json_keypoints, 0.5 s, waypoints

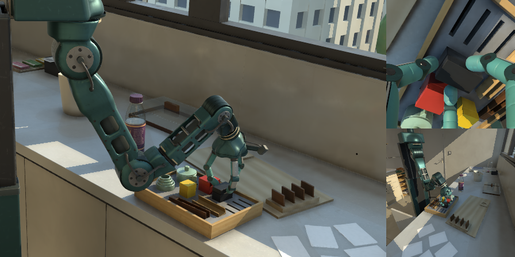R 502 20 942, -2 -1 -100, -89 -45 2, 40, tips 0 -27 154, 26 15 150, -24 14 149. Base. Camera -145 -1353 1663, 34 87 -35, 94 -34 7
{"arm": {"points": [503.9, 20.7, 1061.5, 528.3, 33.0, 940.9, 475.0, 6.1, 942.2], "thumb": [0.0, -26.6, 153.6], "index": [26.5, 15.3, 150.3], "middle": [-23.6, 13.6, 149.3]}, "base": [0.0, 0.0, 0.000]}

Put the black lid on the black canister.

{"arm": {"points": [503.8, 21.1, 1061.6, 532.4, 35.4, 940.9, 470.8, 4.3, 942.3], "thumb": [0.0, -24.1, 152.9], "index": [31.1, 17.8, 151.0], "middle": [-34.2, 20.1, 151.4]}}
